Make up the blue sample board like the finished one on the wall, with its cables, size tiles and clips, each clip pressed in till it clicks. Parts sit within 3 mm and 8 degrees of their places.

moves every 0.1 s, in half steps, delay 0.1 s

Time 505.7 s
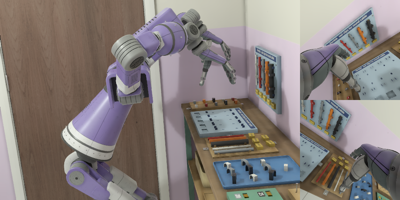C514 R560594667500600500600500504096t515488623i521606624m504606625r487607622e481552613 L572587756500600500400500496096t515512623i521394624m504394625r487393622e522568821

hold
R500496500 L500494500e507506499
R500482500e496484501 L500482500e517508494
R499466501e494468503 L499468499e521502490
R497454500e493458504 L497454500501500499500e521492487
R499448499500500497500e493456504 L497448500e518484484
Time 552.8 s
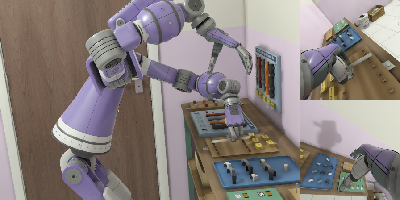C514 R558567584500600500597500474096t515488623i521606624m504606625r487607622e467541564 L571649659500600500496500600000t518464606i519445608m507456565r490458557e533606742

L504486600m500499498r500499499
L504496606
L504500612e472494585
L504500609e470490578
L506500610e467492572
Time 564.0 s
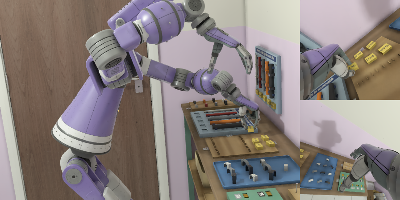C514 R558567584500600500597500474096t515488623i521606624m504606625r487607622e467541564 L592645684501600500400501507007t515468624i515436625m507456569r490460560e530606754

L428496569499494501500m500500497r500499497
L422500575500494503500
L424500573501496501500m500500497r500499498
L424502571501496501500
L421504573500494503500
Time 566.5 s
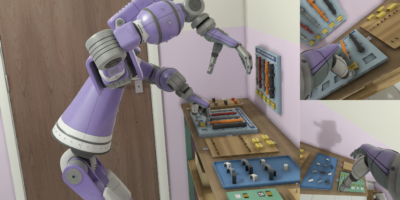C514 R558567584500600500597500474096t515488623i521606624m504606625r487607622e467541564 L549653725500600500400500498007t515468624i515436625m507455562r490457556e495606795

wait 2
Lt500494498i501506498
Lt499500500i500501500
Lt500501500i500499500
Lt500502500i500498500
hold
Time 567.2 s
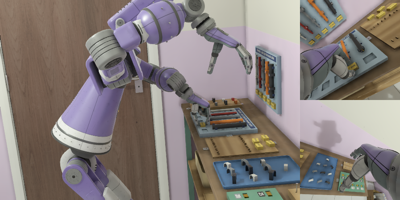C514 R558567584500600500597500474096t515488623i521606624m504606625r487607622e467541564 L549653725500600500400500498010t515470624i515435625m507455562r490457556e495606795

hold
L499490499t500501500m500500501
L499474499t500502500m500501505r500502505
L513462490m500502507r500503506
L535458473t500502500m500502508r500502508
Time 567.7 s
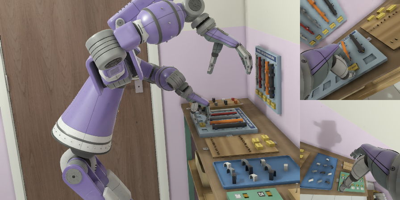C514 R558567584500600500597500474096t515488623i521606624m504606625r487607622e467541564 L550648724500600500400500498012t515472624i515433625m507456567r490459560e497605795

L557468455500498500500i500499500m499500506e567508453
L572486445m499499504r500500504e572512439
L576496441m500500502e567514434
L576500441m500500502e561512431
L579500438501498499500e559506427
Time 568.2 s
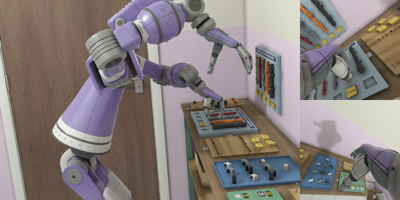C514 R558567584500600500597500474096t515488623i521606624m504606625r487607622e467541564 L568644710499600500400499497013t515473624i515432625m506457573r490460565e515608778

L582500438
L582500438499498499500
L578500442
L579500441
L581500439500498497500
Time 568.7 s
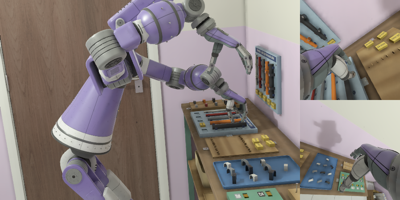C514 R558567584500600500597500474096t515488623i521606624m504606625r487607622e467541564 L588643694499600500400499496013t515473624i515432625m506457574r490460566e528607757

L578504439e535480417
L572512439e527478417
L554522452
L527532470
L508530486
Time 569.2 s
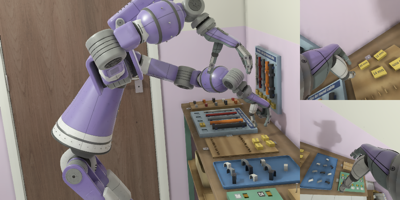C514 R558567584500600500597500474096t515488623i521606624m504606625r487607622e467541564 L606647679499600500400499495013t515473624i515432625m506457574r490460566e534603737

hold
L500504500
hold
hold
L500500489
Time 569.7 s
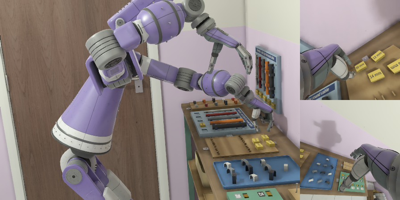C514 R558567584500600500597500474096t515488623i521606624m504606625r487607622e467541564 L607650678500600500400500495013t515473624i515432625m506457574r490460566e534604736

L500502477
L501508470
L503516472500502500500
L500522480
L499522493
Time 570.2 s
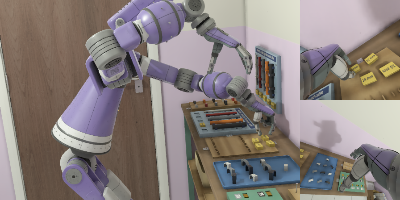C514 R558567584500600500597500474096t515488623i521606624m504606625r487607622e467541564 L607654671500600500400500496013t515473624i515432625m506457574r490460566e534605729

L500512500
L501502501
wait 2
Lt500497500i500503500
hold
Li500503500
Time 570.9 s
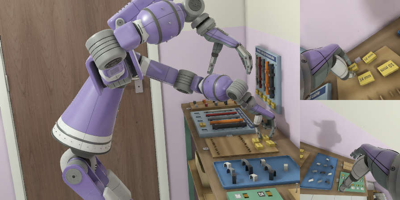C514 R558567584500600500597500474096t515488623i521606624m504606625r487607622e467541564 L607654671500600500400500496009t515471624i515434625m506457574r490460566e533605729

Lt500497500i500503500
Li500504500
Lt500501500i500499500
Lt500496499i500504499
Lt501491497i501509497m500500497r500500497
Lt501487496i502513496
Lm500500497r500500497
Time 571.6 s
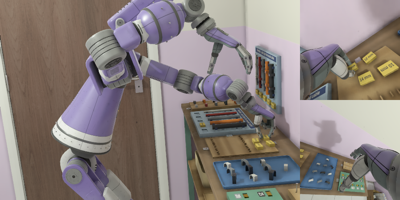C514 R558567584500600500597500474096t515488623i521606624m504606625r487607622e467541564 L607654672500600500400500496007t515469623i516436625m506457571r490460563e533605729

L500490500t501488497i502512497m500500497r500500497
L500470500m500500497
L489454508m500500497r500500497
L467450521m500500497r500499497e506490545
L445460535
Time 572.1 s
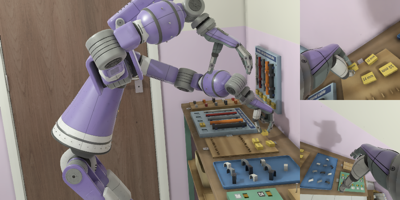C514 R558567584500600500597500474096t515488623i521606624m504606625r487607622e467541564 L602645675501600500400501496006t515468624i516436625m506457567r490459559e534603734

L422482549m500500497r500499497
L408498558
L407502559e469522585
L407502559m500499498r500499499e466516582
L405502561500502503500e459514578
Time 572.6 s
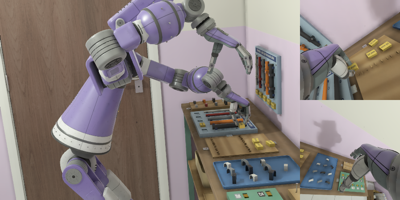C514 R558567584500600500597500474096t515488623i521606624m504606625r487607622e467541564 L578643690501600500400501496007t515468624i516437625m507456564r490458556e527609757

L405502561e456512575
L404502559e453508572
L408506558
L411508558
L429522545
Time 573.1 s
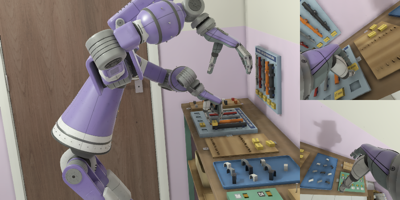C514 R558567584500600500597500474096t515488623i521606624m504606625r487607622e467541564 L555644705501600499400501497007t515468624i516437625m507456563r490457556e513612777

L463538523
L489536506
L499518499501502501500
hold
hold
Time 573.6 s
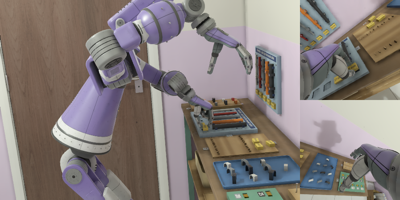C514 R558567584500600500597500474096t515488623i521606624m504606625r487607622e467541564 L550650708500600500400500497007t515468624i516437625m507456563r490457556e508614781

hold
L499506501500498500500
L499512501
L500512500
L500508500
L503506500
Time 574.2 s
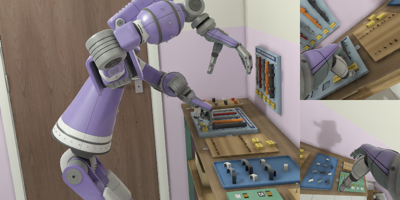C514 R558567584500600500597500474096t515488623i521606624m504606625r487607622e467541564 L550652708500600500400500497007t515469624i516437625m507456563r490457556e507614781

hold
L501502501
L499502501
L499502501
hold
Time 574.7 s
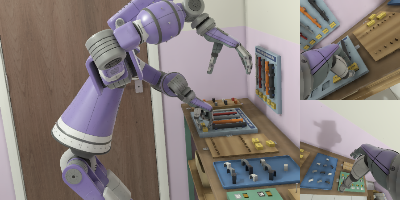C514 R558567584500600500597500474096t515488623i521606624m504606625r487607622e467541564 L550653708500600500400500497007t515469624i516437625m507456563r490457556e507614781

hold
Lt501494498i501506498
Lt501500500i500501500
L497500500t500501500i500499500
Lt500501500i500498500
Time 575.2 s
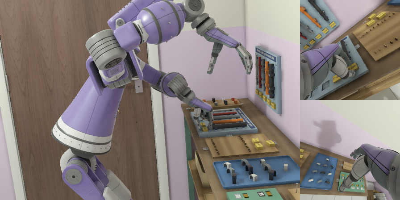C514 R558567584500600500597500474096t515488623i521606624m504606625r487607622e467541564 L550653709500600500400500497009t515470624i516436625m507456563r490457556e507615781

L500500500t500502500i500498500
hold
hold
Lt500501500m500501505r500501504
L500488500t500501500i500499500m500501507r500502506e507490501
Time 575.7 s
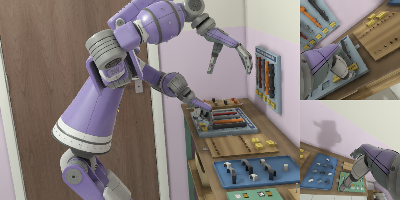C514 R558567584500600500597500474096t515488623i521606624m504606625r487607622e467541564 L550653709500600500400500497012t515472624i516434625m507456564r490458556e507615781

L500468500m500501509r500502508e514484500
L516460487t500501500e528486486
L544462465500502500500m500499503r500500504
L568472446i499500500m500499502
L582486435500502500500
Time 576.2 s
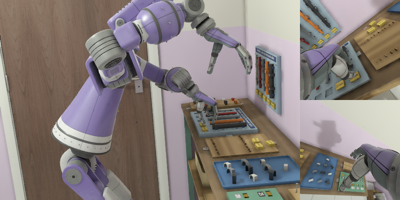C514 R558567584500600500597500474096t515488623i521606624m504606625r487607622e467541564 L561644700500600500400500498013t515473624i515433625m507456573r490459565e517612773

L586498434500504500500r500500501
L588500432e547488428
L588500432499504499500e542482426
L586500434e538484425
L586504434500504497500e534484421
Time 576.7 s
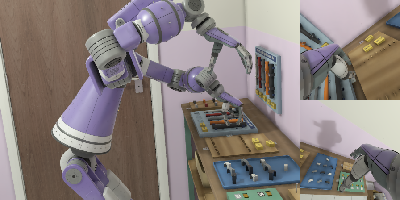C514 R558567584500600500597500474096t515488623i521606624m504606625r487607622e467541564 L585644681499600500400499501013t515473624i515433625m507456573r490460566e529608752

L582510432e527484417
L564520442499502499500e517488426
L534534460
L513532482
L503518494
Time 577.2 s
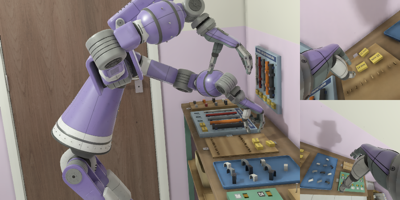C514 R558567584500600500597500474096t515488623i521606624m504606625r487607622e467541564 L596649670499600500400499502013t515473624i515433625m507456574r490460566e533606736

hold
hold
hold
L499500490
L499502479
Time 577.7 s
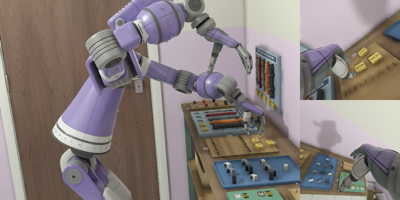C514 R558567584500600500597500474096t515488623i521606624m504606625r487607622e467541564 L596650669500600500400500502013t515473624i515433625m507456574r490460566e533607736

L500510472
L499516473
L497520483
L500520494
L501512499
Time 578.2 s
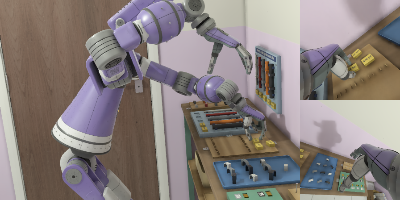C514 R558567584500600500597500474096t515488623i521606624m504606625r487607622e467541564 L596654664500600500400500502013t515473624i515433625m507456574r490460566e532608730

L500504500
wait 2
Lt500498500i500503500
Lt500496500i501505500
hold
Lt500496500i501505500
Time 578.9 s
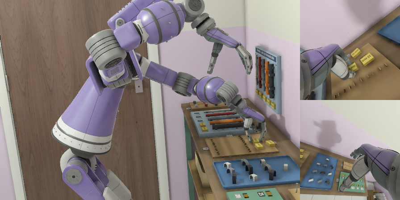C514 R558567584500600500597500474096t515488623i521606624m504606625r487607622e467541564 L596654664500600500400500502010t515471624i515436626m507456574r490460566e532608730

Lt500498500i500504499
Lt501493498i501509497m500500498r500500498
Lt501487496i502513495m500500497r500500497
Lt501486496m500500497
L500496500t501485496i502513496m500500497r500500497
L500480500t501486496m500500497r500500497
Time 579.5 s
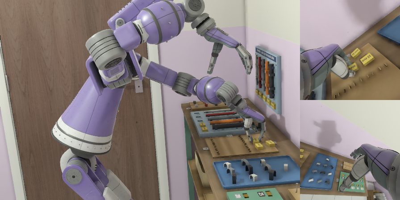C514 R558567584500600500597500474096t515488623i521606624m504606625r487607622e467541564 L596654664500600500400500502007t515470624i516438625m507456571r490459563e532608730

L497462503m500500497
L489452520m500500497r500500497
L475454542e504488552
L460470568500498500500m500500497r500499497e494500576
L449490585e482512592
